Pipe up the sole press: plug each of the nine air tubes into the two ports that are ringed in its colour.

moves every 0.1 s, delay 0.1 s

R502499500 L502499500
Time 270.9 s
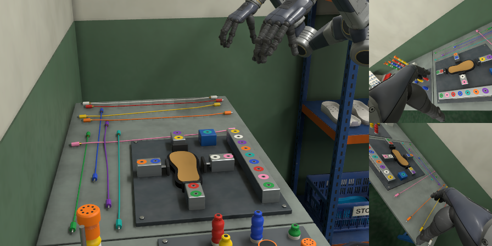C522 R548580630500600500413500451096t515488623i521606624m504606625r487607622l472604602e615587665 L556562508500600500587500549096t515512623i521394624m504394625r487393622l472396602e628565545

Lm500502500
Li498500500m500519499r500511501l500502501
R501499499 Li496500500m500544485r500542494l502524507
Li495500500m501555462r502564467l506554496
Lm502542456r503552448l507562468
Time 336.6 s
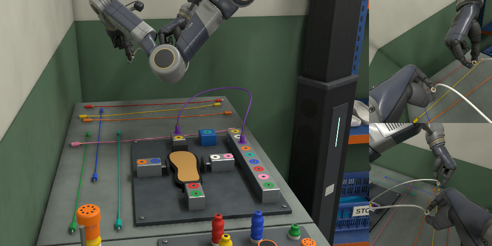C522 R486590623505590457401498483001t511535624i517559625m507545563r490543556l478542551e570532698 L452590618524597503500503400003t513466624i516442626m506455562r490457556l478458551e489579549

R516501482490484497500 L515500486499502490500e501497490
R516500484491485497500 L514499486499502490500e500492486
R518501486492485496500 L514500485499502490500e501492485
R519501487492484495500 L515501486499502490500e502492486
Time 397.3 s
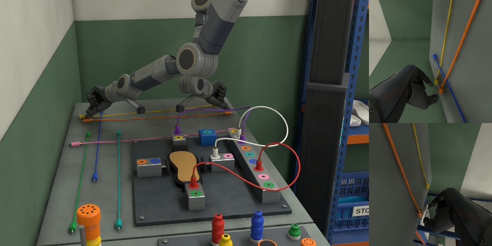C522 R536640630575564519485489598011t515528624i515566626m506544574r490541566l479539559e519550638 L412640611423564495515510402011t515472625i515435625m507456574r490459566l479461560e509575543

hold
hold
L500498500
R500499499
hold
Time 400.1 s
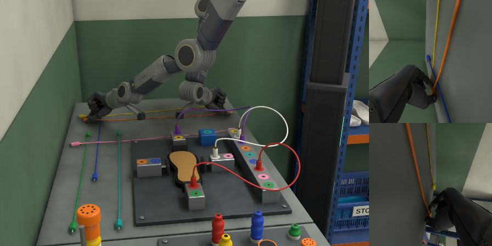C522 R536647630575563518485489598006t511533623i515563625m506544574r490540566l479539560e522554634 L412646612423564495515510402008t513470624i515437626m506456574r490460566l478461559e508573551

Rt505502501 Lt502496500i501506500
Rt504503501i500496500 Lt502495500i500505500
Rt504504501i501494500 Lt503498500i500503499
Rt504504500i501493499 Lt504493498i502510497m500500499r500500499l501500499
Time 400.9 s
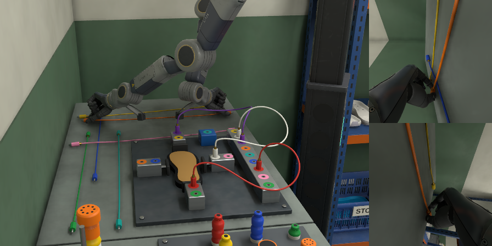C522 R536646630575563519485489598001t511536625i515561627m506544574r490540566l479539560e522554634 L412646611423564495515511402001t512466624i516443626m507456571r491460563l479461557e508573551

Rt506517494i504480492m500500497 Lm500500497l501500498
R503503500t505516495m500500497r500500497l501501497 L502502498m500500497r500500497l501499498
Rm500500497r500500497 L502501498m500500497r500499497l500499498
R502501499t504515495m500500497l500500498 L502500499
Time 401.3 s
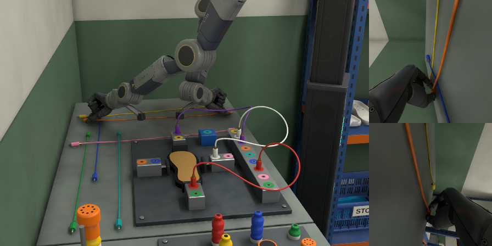C522 R536646630575563519485488598000t512538624i516561626m506544570r490540562l479539556e522554634 L412646611423564495515511402001t513466624i516443626m507456568r490460560l479460554e508573550

R502499499m500500497r500500497l500500498 L502498499m500500497r500499497l500500498
R502495499 L502493499
R500489499m500500497r500501497l500501498 L502487498t503486496i502515494m500500497r500499498l500499498
R498483500t503514495i501483494m500500497l500501498 L503482499t502491498i501510497m500499498
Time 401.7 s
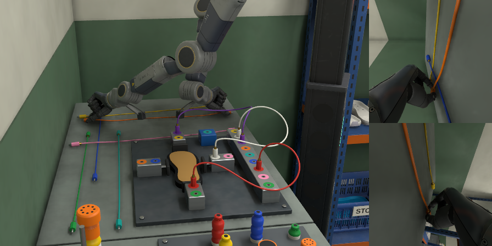C522 R537646630575564518485489598000t513538624i517560626m506544567r490540559l479540554e521553635 L413645611424564494516510402001t513466624i517443626m507456565r490459557l479460552e509574549

R498479500t502509497i500488496m500500497r499501498l500501498 L505478500t502493498i501509497r499499499
R498483500t502507498i500490497m500501498e493488506 L505482500
Rr499501499l500501499 L504492500m500500501r500499500
Rr500502499 Li501508497
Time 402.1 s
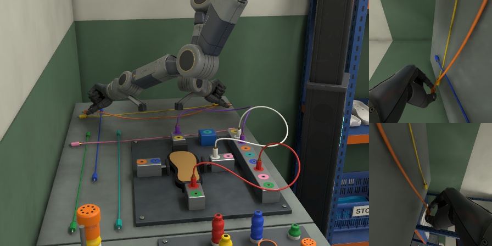C522 R535638630575564518486489598001t513536624i516560626m506545564r490541557l478541552e518548639 L414637611424564494516510402003t513467624i516443626m507455563r490458556l478459551e509576540

R501500500
hold
R501488500t501511497 L500487500t502490497i501509497
R501470499i501490497 L500469499m500500499
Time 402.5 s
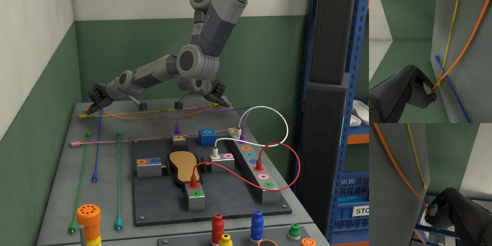C522 R535638630575564518485489598002t513536625i516559626m506545563r490543556l478542551e518548639 L414637611424564494516510402003t513467624i516443625m507455564r490457556l478459551e510576540

R500458498e490473518 L501458498e490495475
R501453497i502489497m500500499e490470517 L503454496e492495477
R501450496500500500500t502513496i502487496e491469515 L505451494500500499500i502510497e492493476
R498451494499496502500t502515495i503485495e490465508 L508451487500499497500t501489497i502511496e492492474
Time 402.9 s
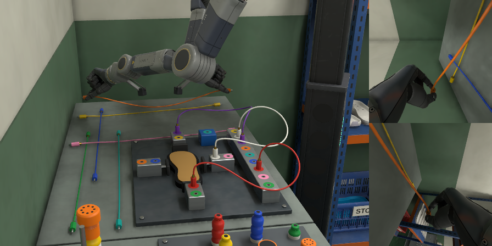C522 R535621629574564518485490598001t512536625i516560626m506545563r490543556l478542551e514537646 L414621610424564495516510402003t513467624i516443625m507455563r490457556l478459551e506574530

R494456493499492505500t502517494i502483494e488459498 L510456481501499495500t501487496i502513495
R490465494498489507500t503519493i503481493e490463493 L511466478501499492500t502485495i502515494
R487474495497486509500e493469492 L512475477501498490500t503483495i503517494l500499500
R486482494497485509500t502513496i502487496r500500499 L512481477501498489500t503481494i503518493
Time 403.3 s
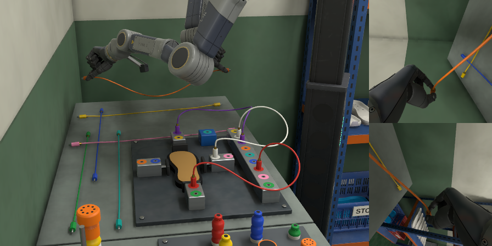C522 R532603626567570524476491597001t512536624i516559626m506545563r490543556l478542551e509521647 L418603603429570495518510402002t513467624i516443625m507455563r490457556l478459551e505571518

R486486494496486509500t502510497i502490497 L511485477501498489500t503480493i503520492
R486488492495486509500 L510488478501498489500
R486490490495485510500 L510490478501498489500
R487492489494485509500 L511491477502498490500
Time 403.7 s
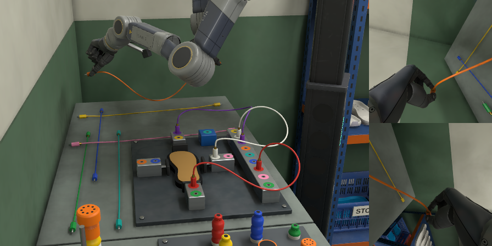C522 R525596624550580532456492589001t512536624i516560626m506545563r490543556l478542551e508512644 L424597593441581494522509403002t512466624i516444626m507455563r490457556l478458551e505569511

R487493487493485509500 L511492477502498490500
R487494484493485509500e499485493 L512493478501498489500t503482494i503517493r499500499
R488495483493486508500 L512494478501498489500i503518493
R489495482493486507500 L511495477502498489500t503488497i502512496
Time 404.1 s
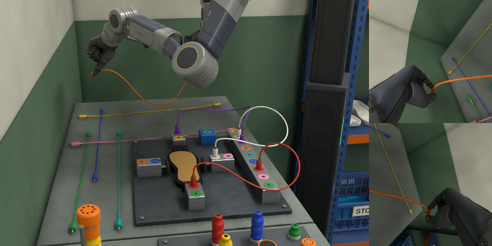C522 R517593617531589533438493578001t512536624i517560626m506545563r490543556l478542551e507506641 L429594583455589495526508404002t512466624i516444626m507455563r490457556l478458551e508568505

R490496480492485507500 L511495477502498490500t503491498i501509497
R491497479491485507500 L511496478502498490500
R492497477491486507500 L512496478502498489500
R493497476491486506500 L512497477502498489500
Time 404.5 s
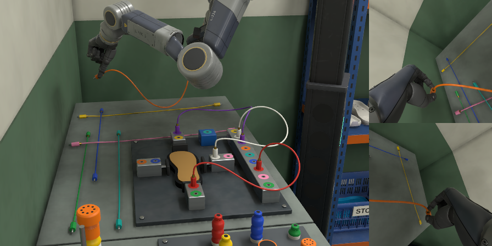C522 R512592608515595527422494563001t512536624i517560626m506545563r490543556l478542551e507502638 L434592573469595498530507405003t512467624i517443626m507455563r489457556l478458551e511568501

R495498475491485505500 L511497477502498490500
R497498473490485505500 L511498477502498490500
R498499472490485504500 L512499477502498489500
R500499472489485504500 L512499477503498489500e505496490
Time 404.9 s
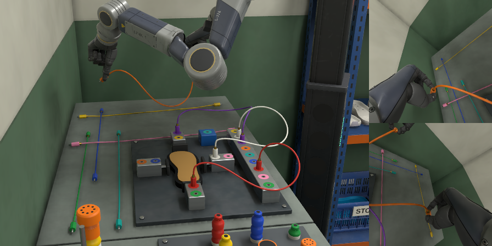C522 R509591596502599515411495545001t512536624i517560626m506545563r490543556l478542551e507501636 L440591563485599501533506406003t512467624i517443626m507455563r489457556l478458551e514568497

R502500471489486503500 L512499477503498490500
R503500471489486503500e500500497 L512499477502499490500
R505500470489485502500e500500498 L511500478502499490500
R507500470489485501500e500501499 L511500478503498490500
